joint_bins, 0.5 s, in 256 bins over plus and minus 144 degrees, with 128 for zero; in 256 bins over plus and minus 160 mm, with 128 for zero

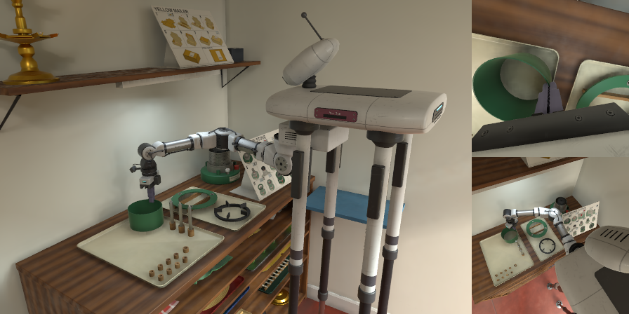R joints 10 96 -93 79 -84 88 42, 764 296 948, 1 -1 -100, 45 -89 1, 2. Torso joints 664. Base. Camera -401 1225 1613, 57 -76 -31, -80 -59 -2

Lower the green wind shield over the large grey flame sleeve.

128 129 129 127 129 129 128 0 128 128 128 128
